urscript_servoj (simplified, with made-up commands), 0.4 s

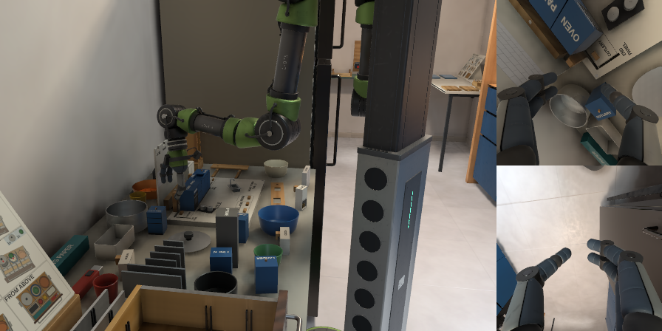R joints 67 2 97 -40 -93 -101, 172 -618 150, 0 0 -100, 88 48 0, 23, tips 0 -21 146, 12 20 147, -12 20 147. L joints 13 1 96 -11 -110 -32, 481 309 123, 38 -8 -92, -88 28 -38, 65, tips 0 42 145, 12 -40 147, -12 -40 146. Torso joints 838. Base. Camera -543 1169 640, 60 -73 -32, -77 -63 0
right: servoj([1.1717, 0.0315, 1.7008, -0.6965, -1.6283, -1.7541])
right: rq_move(208)
right: set_thumb([0.000, -0.021, 0.146])
right: set_index([0.012, 0.020, 0.147])
right: set_middle([-0.012, 0.020, 0.147])
left: servoj([0.2236, 0.0121, 1.6735, -0.1926, -1.9272, -0.5546])
left: rq_move(123)
left: set_thumb([0.000, 0.042, 0.145])
left: set_index([0.012, -0.040, 0.147])
left: set_middle([-0.012, -0.040, 0.146])
set_torso([0.838])
set_base([0.000, 0.000, 0.0000])

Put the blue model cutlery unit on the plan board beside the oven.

right: rq_move(207)
left: servoj([0.3586, 0.0008, 1.6693, 0.1437, -1.9412, -0.0192])
left: rq_move(121)
left: set_index([0.012, -0.041, 0.147])
left: set_middle([-0.012, -0.041, 0.147])
